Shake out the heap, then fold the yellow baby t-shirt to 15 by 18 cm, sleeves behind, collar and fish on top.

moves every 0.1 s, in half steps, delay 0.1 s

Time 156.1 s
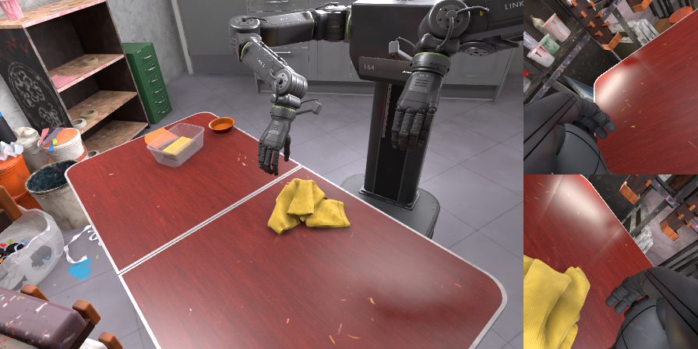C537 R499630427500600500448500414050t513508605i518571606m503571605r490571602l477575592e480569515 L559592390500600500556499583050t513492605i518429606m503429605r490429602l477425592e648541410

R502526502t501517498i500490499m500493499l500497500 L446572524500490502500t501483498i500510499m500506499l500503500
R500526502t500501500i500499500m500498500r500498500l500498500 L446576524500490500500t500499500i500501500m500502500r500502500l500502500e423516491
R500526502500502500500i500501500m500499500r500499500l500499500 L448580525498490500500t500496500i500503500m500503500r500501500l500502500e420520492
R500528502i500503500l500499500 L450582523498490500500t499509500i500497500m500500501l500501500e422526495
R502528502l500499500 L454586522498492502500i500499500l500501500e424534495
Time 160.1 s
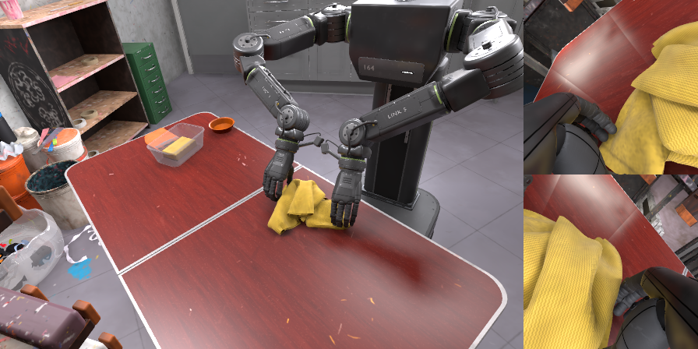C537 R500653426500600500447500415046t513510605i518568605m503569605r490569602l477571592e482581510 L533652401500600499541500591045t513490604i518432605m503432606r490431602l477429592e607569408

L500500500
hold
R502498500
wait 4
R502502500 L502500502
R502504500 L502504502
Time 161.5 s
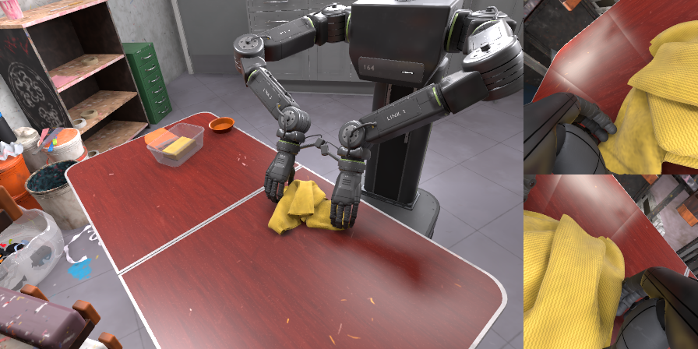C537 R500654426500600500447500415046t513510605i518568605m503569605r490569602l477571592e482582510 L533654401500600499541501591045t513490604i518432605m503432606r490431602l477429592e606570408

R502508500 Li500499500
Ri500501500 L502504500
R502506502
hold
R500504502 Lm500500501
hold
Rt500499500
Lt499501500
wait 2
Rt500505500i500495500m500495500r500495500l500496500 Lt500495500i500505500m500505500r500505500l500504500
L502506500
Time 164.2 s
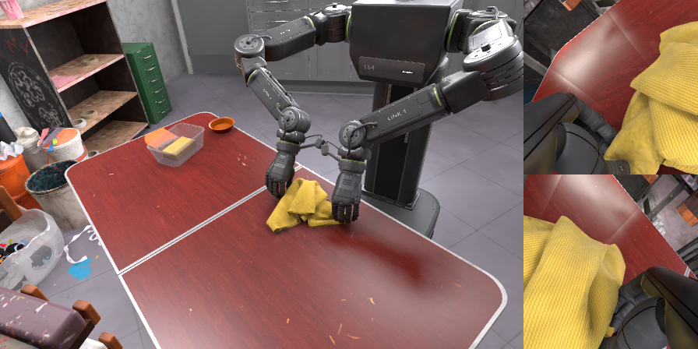C537 R500654426500600500447500415012t512523605i517550605m503546605r490545603l476548592e482583510 L533654401500600499541501591008t512475605i518454606m504455605r490454602l476452592e606570408

Rt501506500i500495500m500495500r500494500l501494500 Lt501493500i500506498m500505500r500506500l501506500
Rt500506500i500495500m500494500l501494500 Lt501493500i500505499m500505500r500505500l501505500
Rt500507500i500494500 L500506500t501495499i500501500m500501500
R500504502t500508499i500494499 Lt502480493i498509496m500505497
R500506502t501503499i500494498 Lt504466483i497518491m501510494
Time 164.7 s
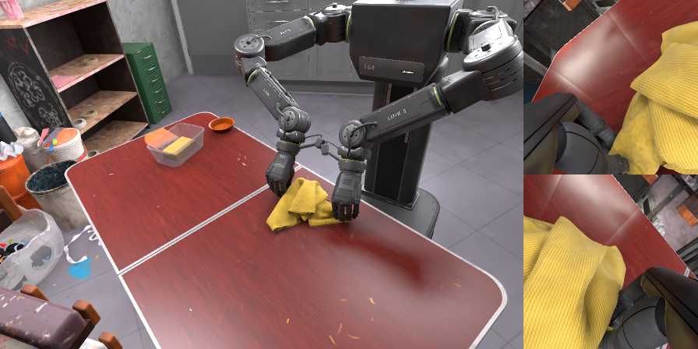C537 R500654426500600500447500415002t512528606i518545606m503540607r490539603l477540592e482583510 L533653401500600500541500591002t512472606i518457606m503458606r490461603l477459592e606570408

R500506502t501513496i500494498m500495497 L502504500t506459475i497523487m501513492
Rt503527489i499487495m501491495 L502504500m502512493
Rt505539479i498480490m502488492
Rt506542475i496478488m503487492 Lm501513493
Rt506541475
Rt506540476i496478488
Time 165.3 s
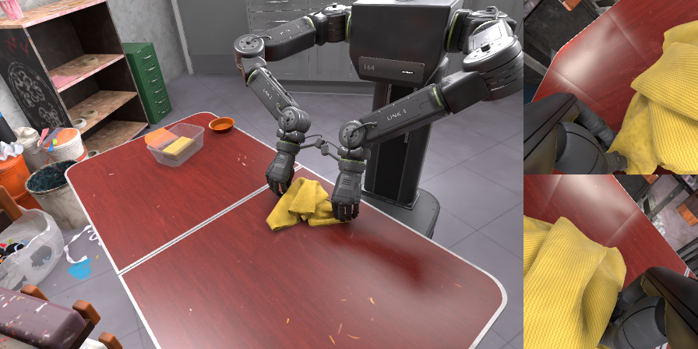C537 R500654426500600500447500415000t512531605i519543606m502539606r490538603l477540592e482583510 L533654401500600499541500591000t512470605i518458605m503458606r490461603l477460592e606570408

L502506500
hold
hold
L500504500
hold
hold
L502506500
hold
R500506500
L502504500
hold
hold
L500506500
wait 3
R500498502 L502498500
R500488502 L502488498
R498478502 L502478498502500500500
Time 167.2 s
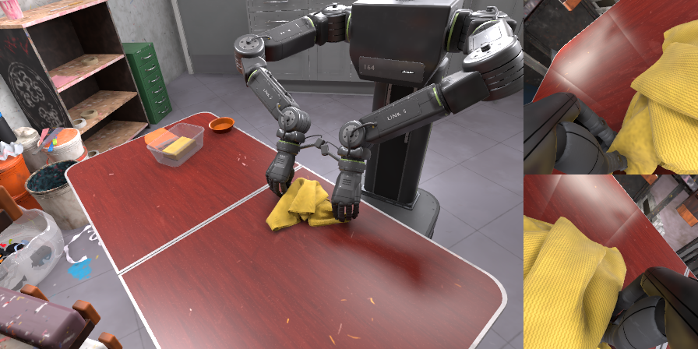C537 R500654426500600500447500415000t512532605i519544606m502540606r490538603l477540592e482583510 L533654401500600499541501591000t512470605i518458605m504458606r490461603l477460592e606570408

R498468502 L503468496t506461476
R498458502 L503458496502502500500
R498454502 L503456494
R494454501502502500500 L503452492500506500500
R492452499 L506452489500506500500e514470498
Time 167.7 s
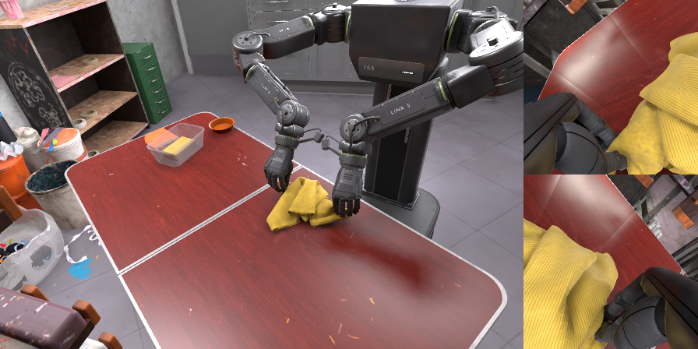C537 R499649426500600500447500415000t512533605i519544606m502540606r490538603l477540592e481580511 L533648400500600500541500591000t512470605i518458605m504458606r490461603l477460592e609567407

R490450499500504500500 L508450487500508500500e521468497
R488448498500504500500 L508450485500508500500e523468497
R484448500500506500500 L511450483500508500500e525468498
R482450499 L511450479500508500500e529472496
R482450499500504500500 L511454479500508500500
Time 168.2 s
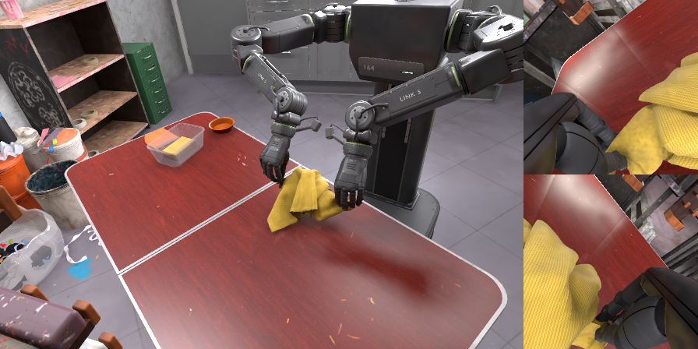C537 R497639425500600500445500417000t512533605i519544606m502540606r490538603l477540592e481575512 L534639397500600500545500589000t512470605i518458605m504458606r490461603l477460592e613561407

R480454499500504500500 L513456478500508500500
R480458499500504500500 L513460478500508500500
R480462497500504500500e499480504 L513462480
R484466498500504500500e502480498 L511466481500506500500
R486470498 L511472483
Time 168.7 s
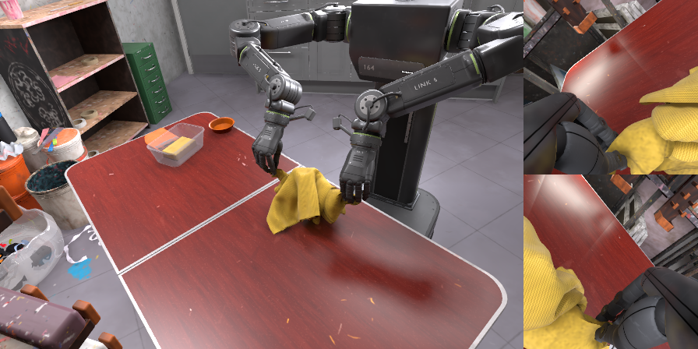C537 R493631425500600500442501418000t512533605i519544606m502540606r490538603l477540592e480571514 L536631393500600500550500587000t512469605i518458605m504458606r490461603l477460592e618557406

R490480501 L508480489500504500500
hold
hold
hold
hold
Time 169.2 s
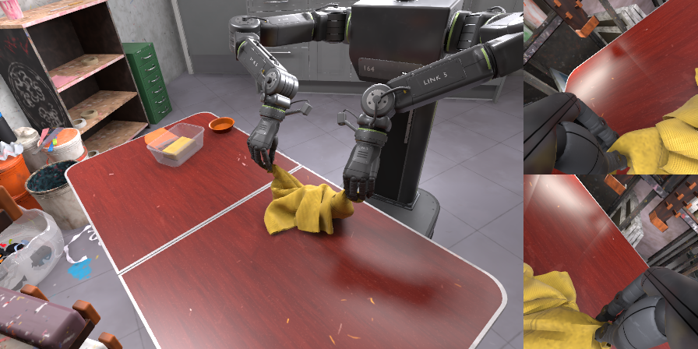C537 R491627424500600500441501419000t512533605i519544606m502540606r490538603l477540592e480569514 L537627391500600501552499585000t512469605i518458605m504458606r490461603l477460592e621556406

hold
hold
hold
hold
hold
R502484500 L502484498e498488502
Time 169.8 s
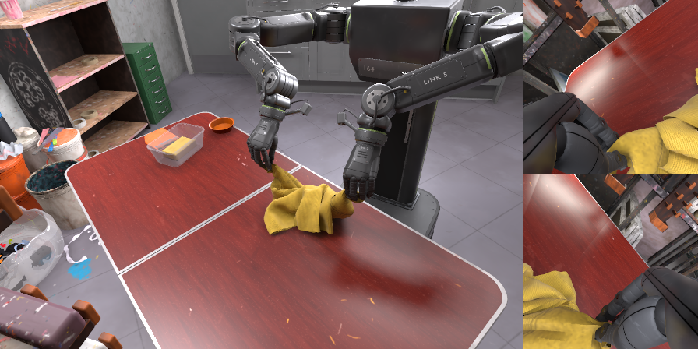C537 R491627424500600500441500419000t512533605i519544606m502540606r490538603l477540592e480569514 L537627390500600500552499585000t512469605i518458605m504458606r490461603l477460592e621556406

R502470498 L505470495
R500452498 L509452491500502500500
R500440498 L512442490
R501430496 L512430488
R501422496 L512422486500502500500
